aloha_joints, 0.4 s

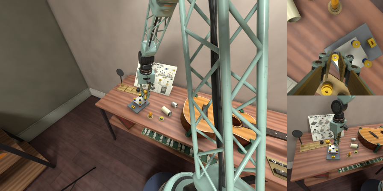R joints -12 29 117 0 34 -170, 670 139 90, 0 0 -100, -4 100 0, 19. Torso joints 17. Base. Head -5 42. Camera 63 203 653, 74 -6 -67, -8 -100 0
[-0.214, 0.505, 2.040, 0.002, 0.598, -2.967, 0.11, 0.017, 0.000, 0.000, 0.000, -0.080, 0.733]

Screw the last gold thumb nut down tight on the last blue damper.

[-0.213, 0.505, 2.040, 0.003, 0.598, -2.709, 0.00, 0.017, 0.000, 0.000, 0.000, -0.080, 0.733]
